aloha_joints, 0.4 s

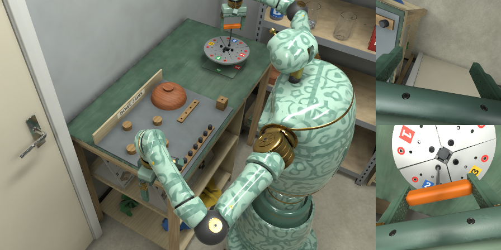R joints 130 74 -107 83 141 -126 110, 478 -519 202, 0 1 -100, 84 54 1, 89. L joints 64 75 -32 113 150 -148 94, 422 420 169, -1 0 -100, -1 100 0, 110. Torso joints 249. Base. Camera 74 994 1178, 26 -63 -74, -92 -40 2
[1.109, 1.308, -0.562, 1.966, 2.615, -2.591, 1.638, 1.00, 2.273, 1.298, -1.872, 1.454, 2.469, -2.197, 1.922, 0.81, 0.249, 0.000, 0.000, 0.000]

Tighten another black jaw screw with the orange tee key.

[1.108, 1.309, -0.561, 1.966, 2.615, -2.590, 1.637, 1.00, 2.283, 1.298, -1.869, 1.455, 2.480, -2.213, 1.925, 0.72, 0.249, 0.000, 0.000, 0.000]
